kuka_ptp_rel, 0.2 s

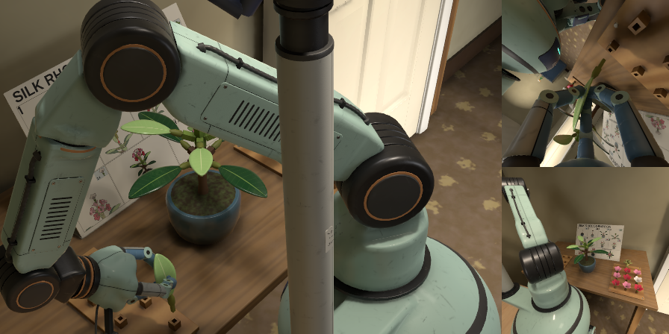R joints -54 45 108 -22 75 68, 219 196 120, -17 -77 -61, 97 -4 -23, 0, tips 0 -9 145, 6 5 144, -5 5 145. Torso joints 309. Base. Camera -371 667 1016, 49 -56 -66, -75 -66 0

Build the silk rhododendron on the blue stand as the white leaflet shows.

PTP_REL {A1 6.25, A2 -6.25, A3 1.23, A4 5.36, A5 2.49, A6 -2.82}
GRIP(16.3)
SET_middle({middle_x -1.1, middle_y -1.1, middle_z 0.0})
